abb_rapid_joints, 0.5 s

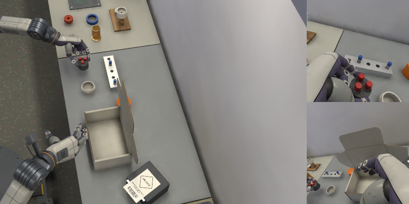R joints 16 54 11 129 87 -68 61, 460 -212 284, 3 85 -53, 100 -4 0, 96, tips 15 -10 124, 21 99 126, 4 104 126, -12 105 122, -28 103 103. L joints 14 48 -19 115 42 -47 74, 573 214 79, 28 -70 -65, -93 -37 0, 25, tips 15 -20 124, 16 -74 126, 7 -44 63, -10 -41 57, -22 -41 52. Torso joints 625. Camera 488 -866 1503, 20 49 -85, 97 -25 8
T_ROB_R: MoveAbsJ [15.6,54.1,10.9,128.9,87.0,-68.3,60.6], vmax, fine, tool0;
T_ROB_R: g_MoveTo 96.0;
T_ROB_R: Set_thumb [14.9,-9.9,123.7];
T_ROB_R: Set_index [20.9,99.4,126.2];
T_ROB_R: Set_middle [4.0,104.4,125.5];
T_ROB_R: Set_ring [-12.5,104.6,121.7];
T_ROB_R: Set_little [-28.1,103.1,102.9];
T_ROB_L: MoveAbsJ [13.7,47.8,-19.3,114.5,41.8,-46.9,73.8], vmax, fine, tool0;
T_ROB_L: g_MoveTo 24.5;
T_ROB_L: Set_thumb [14.8,-19.6,124.3];
T_ROB_L: Set_index [15.6,-74.0,125.5];
T_ROB_L: Set_middle [6.5,-44.3,63.0];
T_ROB_L: Set_ring [-9.8,-41.1,57.0];
T_ROB_L: Set_little [-21.6,-41.2,51.6];
Set_torso [625.4];

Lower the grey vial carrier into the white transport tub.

T_ROB_R: MoveAbsJ [15.5,54.1,11.0,128.9,87.0,-68.3,60.5], vmax, fine, tool0;
T_ROB_R: Set_thumb [14.9,-10.0,124.0];
T_ROB_R: Set_index [21.1,103.7,124.5];
T_ROB_R: Set_middle [3.9,105.2,125.3];
T_ROB_R: Set_ring [-12.6,104.7,121.6];
T_ROB_R: Set_little [-28.1,103.3,103.2];
T_ROB_L: MoveAbsJ [15.4,43.8,-19.6,117.3,34.7,-53.1,79.3], vmax, fine, tool0;
T_ROB_L: g_MoveTo 9.9;
T_ROB_L: Set_thumb [16.1,-36.8,121.1];
T_ROB_L: Set_index [16.6,-56.0,121.5];
T_ROB_L: Set_middle [6.5,-44.3,62.9];
T_ROB_L: Set_ring [-10.8,-43.6,55.4];
T_ROB_L: Set_little [-21.2,-41.2,51.4];
